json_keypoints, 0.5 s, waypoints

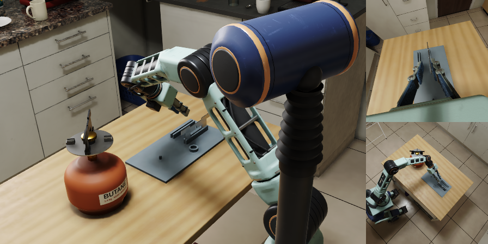R 646 -113 150, 25 -65 -71, -93 -36 1, 24. Base. Camera -485 600 894, 73 -46 -51, -56 -83 -4
{"arm": {"points": [615.7, -34.1, 235.4, 666.1, -104.6, 149.5, 625.1, -120.5, 149.8]}, "base": [0.0, 0.0, 0.000]}

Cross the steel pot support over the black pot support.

{"arm": {"points": [632.9, -76.3, 192.0, 677.2, -150.2, 105.6, 635.0, -162.5, 105.8]}, "base": [-0.2, 0.0, 0.000]}
